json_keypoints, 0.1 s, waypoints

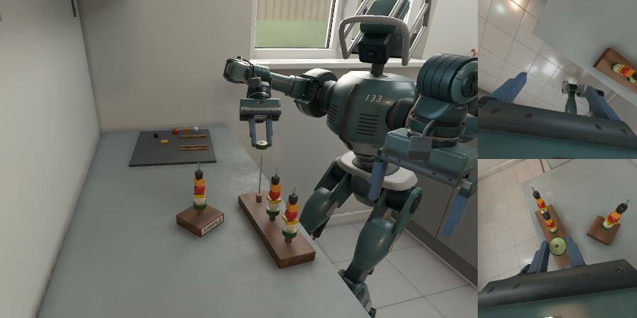R 480 -26 205, 38 60 -71, 85 -53 0, 31. L 512 381 232, 0 0 -100, 0 -100 0, 110. Base. Camera 989 547 508, -55 -72 -42, -80 59 3
{"right": {"points": [434.5, -97.9, 289.8, 458.0, -12.4, 205.0, 501.4, -39.8, 204.9]}, "left": {"points": [512.3, 380.9, 351.9, 512.4, 315.9, 231.8, 512.4, 445.9, 231.9]}, "base": [0.0, 0.0, 0.000]}

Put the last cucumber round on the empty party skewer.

{"right": {"points": [444.7, -83.8, 284.5, 469.4, 1.1, 199.8, 510.8, -25.1, 199.8]}, "left": {"points": [512.1, 380.3, 352.2, 512.3, 315.3, 232.2, 512.2, 445.3, 232.2]}, "base": [-0.5, -0.2, 0.000]}
